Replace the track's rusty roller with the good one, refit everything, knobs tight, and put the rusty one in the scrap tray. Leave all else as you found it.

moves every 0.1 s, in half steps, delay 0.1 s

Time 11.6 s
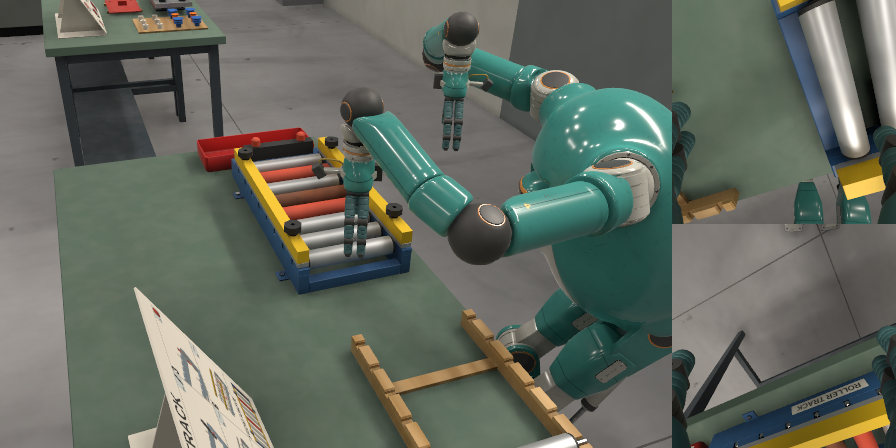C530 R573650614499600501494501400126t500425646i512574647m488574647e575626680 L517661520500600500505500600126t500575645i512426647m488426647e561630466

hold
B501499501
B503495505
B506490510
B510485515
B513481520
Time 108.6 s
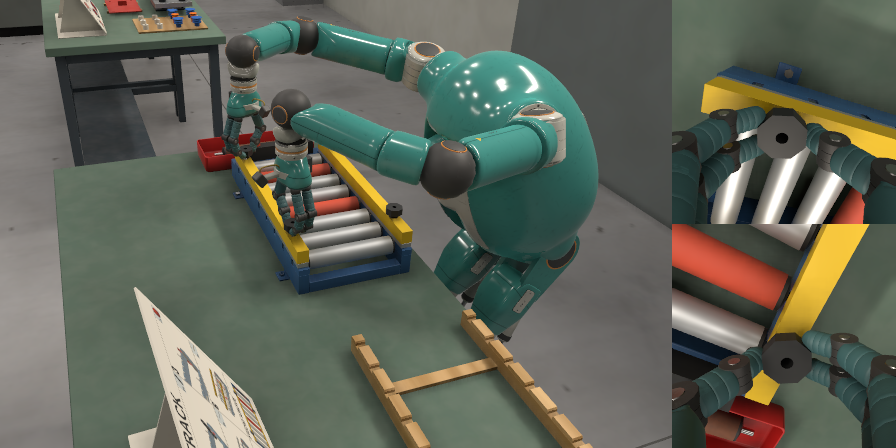C530 R455667619499600500420499440024t500480645i512521646m488521646e486618686 L487667534500600500459500591024t500521645i512479646m488480646e552621499

R500500496500608500500 L501504497500610500500
R498500497500608500500 L501504497500610500500
R498502497500608500500e500492496 L501504497502610499500
R498502497500608500500 L501504497502610499500
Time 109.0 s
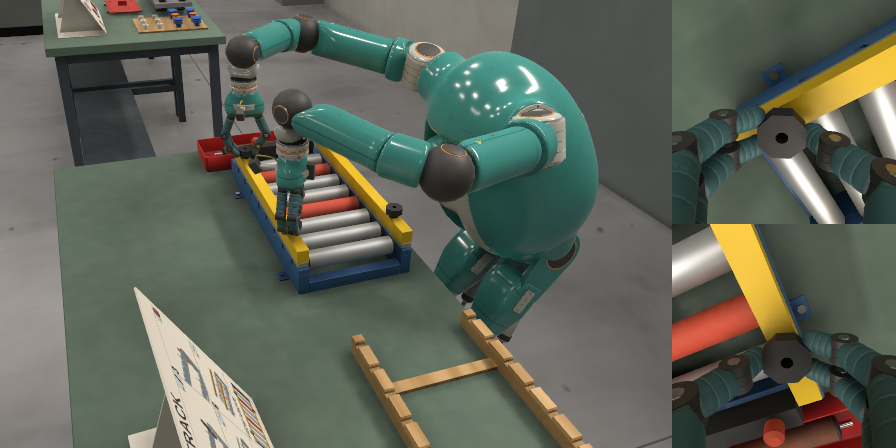C530 R455667618499600500400499507024t500480645i512521646m488521646e486617686 L487667534500600499529501596024t500521645i512479646m488480646e552622499

R499500498500608500500 L501504497502610499500
R497502499500608500500e500490500 L501504497502608499500e503496498
R497502499500608500500 L499504498500610500500
R497502499500608500500 L499504498500610500500
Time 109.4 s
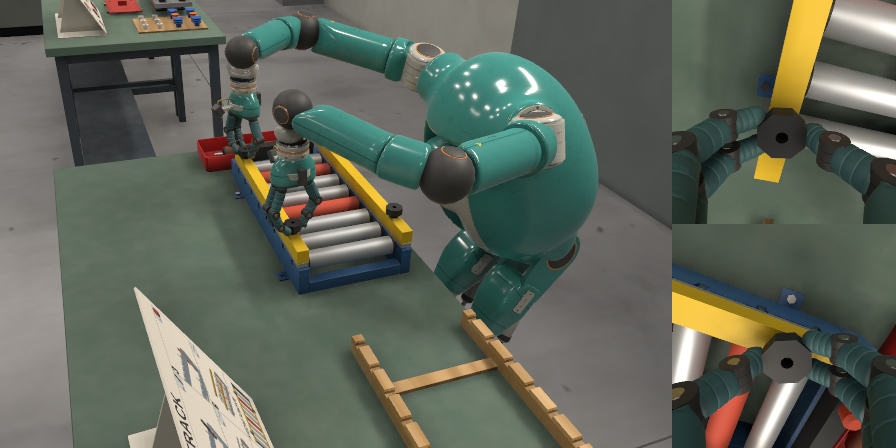C530 R455667618500600500437500577024t500480645i512521646m488521646e486615685 L487667533500600500590500544024t500521645i512479646m488480646e552623499

R497502499500608500500 L499504498502608499500
R498502501500602500500e501492502 L499504498502602499500
R498502501500564500500 L499504498500564500500
L500504500499522498500
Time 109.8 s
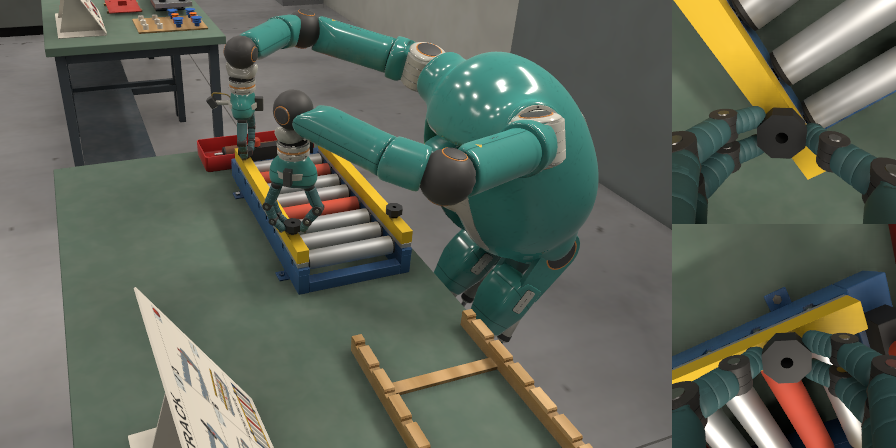C530 R454667618500600500507500600024t500480645i512521646m488521646e486614685 L487667533499600500595501470024t500521645i512479646m488480646e552623499

hold
hold
R499502503t500516494i500488496m500488496 L497502502t500485494i500513496m500512496
R500502504500496500500t500499500i500499500m500499500 L493500504500496500500t500499500i500501500m500501500
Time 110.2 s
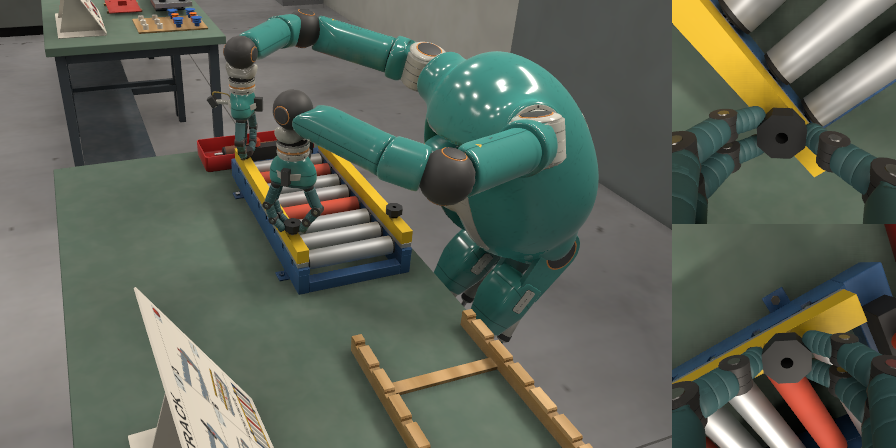C530 R454667618500600500510500599024t500479645i512521646m488521646e486614685 L487667533500600500594500466024t500521645i512479646m488480646e552623499

R500502504500490500500t500499500i500501500m500501500 L494500506500490500500t500501500i500498500m500498500
R502502503500480500500t500498500i500503500m500503500 L496500505500480500500t500501500i500497500m500497500
R501502502500446500500t500498500i500504500m500505500 L498500504500444500500t500501499i500495500m500495500
R500500500500408500500t500495499i500507500m500506500 L498500504500408500500t500503499i500495500m500494500
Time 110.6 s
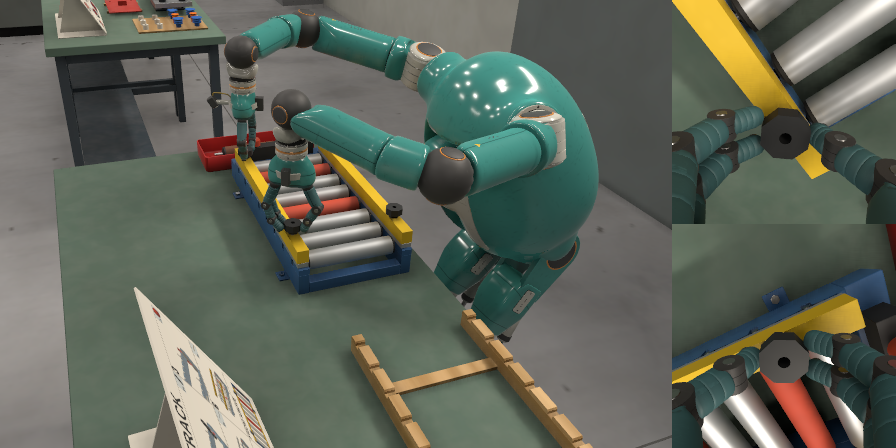C530 R455667618500600500498500600030t500475646i512523646m488523646e486614685 L487667533500600500598500478031t500525645i512477646m488478646e551623499

R500500500499392498500t500495499i500505500e498504501 L498498504500392500500t500504499i500496500
R500500500499390498500t500495499 L498498501500388500500t500503500i500497500m500496500
R500498500500390500500t500498500 L501500497500390500500t500502501
R500498500500388500500t500500501 L501500497498388501500
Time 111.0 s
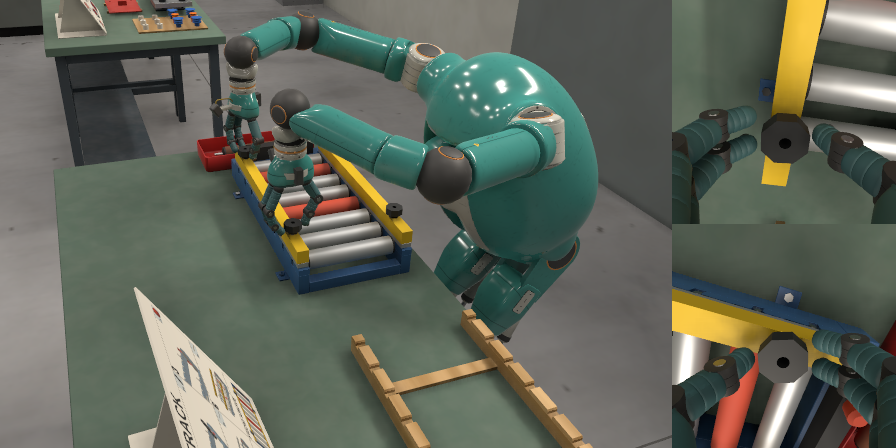C530 R455667619500600500427500568041t500469645i512528646m488528646e486615686 L486667534500600500583500555040t500530645i512472646m488472646e551623500

R500500500500388500500e499500498 L500502500498390501500
R500502500500390500500 L499500503500390500500
R500500500499390498500 L500500500500390500500
R500502500499390498500 L500502500500390500500e500492500
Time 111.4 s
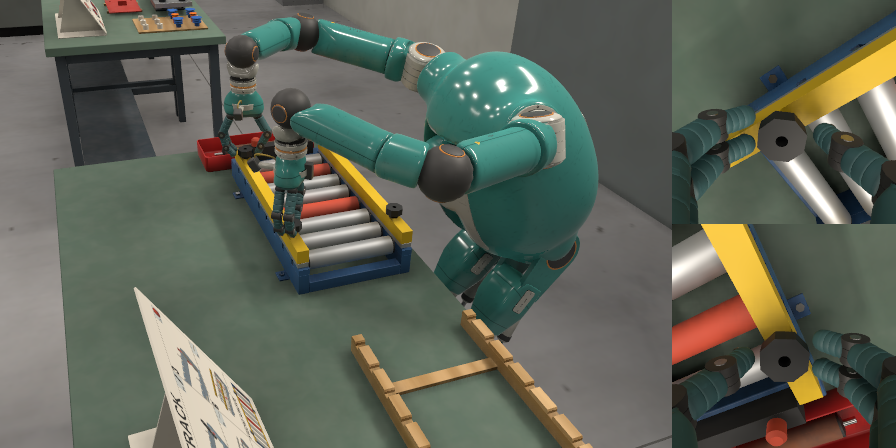C530 R455667619500600500400500491041t500470646i512528646m488528646e486616686 L486667534500600500515500599041t500530646i512472646m488471646e551622500

R500500500500390500500e499502498 L500500500500390500500
R500500500500390500500 L500498500500390500500m500500501
R499498498500390500500 L500498500500390500500
R500504500500390500500 L500506500499390498500
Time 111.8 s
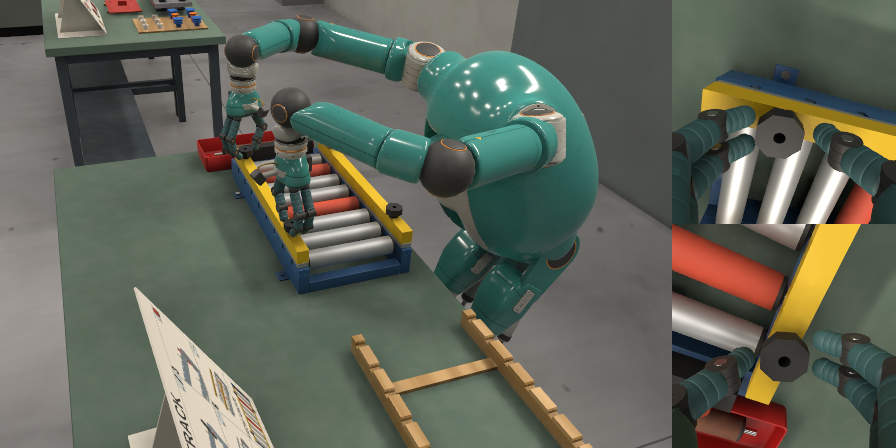C530 R455667619500600500440500420041t500470646i512528646m488528646e486617686 L486667534500600500437500578042t500530646i512472646m488471647e552620500

R500500500500390500500 L500500500499390498500
R499500503500390500500e499500498 L500498500500390500500
R500500500500388500500 L500500500498388501500
R500500500500390500500 L500500500498390501500
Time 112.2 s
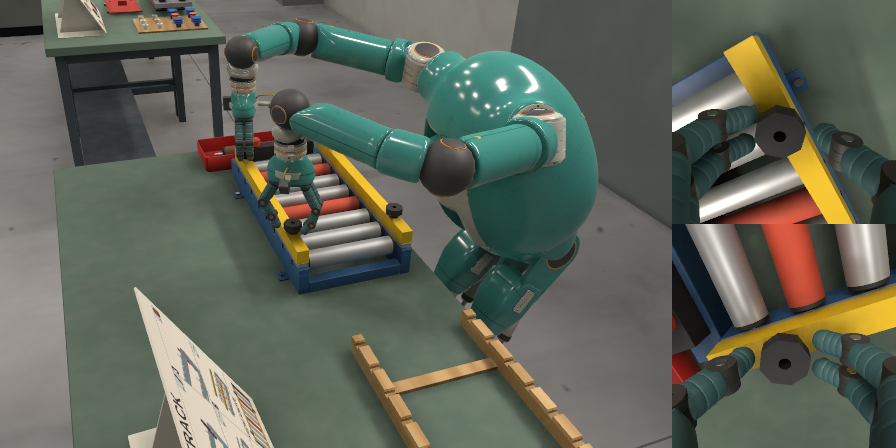C530 R455667619500600500519500402041t500470646i512528646m488528646e485619686 L486667534500600500400500505041t500530646i512472646m488471647e552619500

R500502500500390500500 L500502500500392500500
R500500500500390500500 L500500500500390500500
R500500500500390500500e498498497 L500500500500390500500
R500500500500388500500 L500498500500390500500e502492499
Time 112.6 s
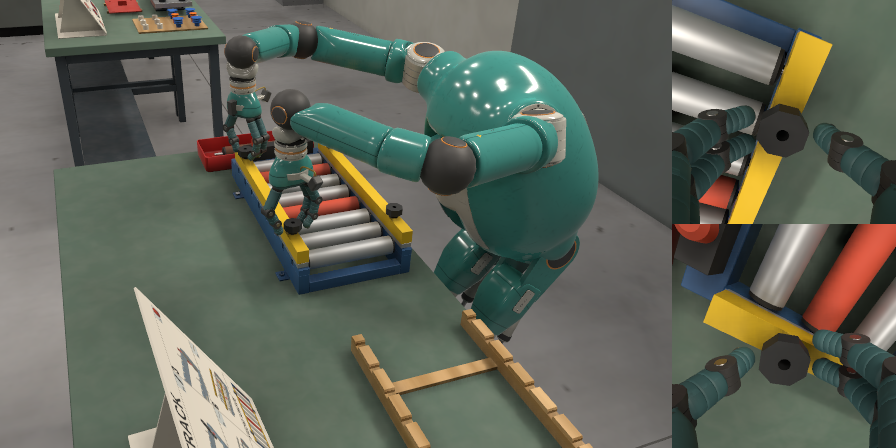C530 R455667619500600500590500457041t500470646i512528646m488528646e485621686 L486667534500600500437500423041t500530646i512472646m488471647e552619500

R500498500500388500500 L502500499499390498500
R500496500500390500500 L500496500500388500500
R500500500500390500500e500504500 L500500500500388500500
R500502500500396500500 L500502500500396500500
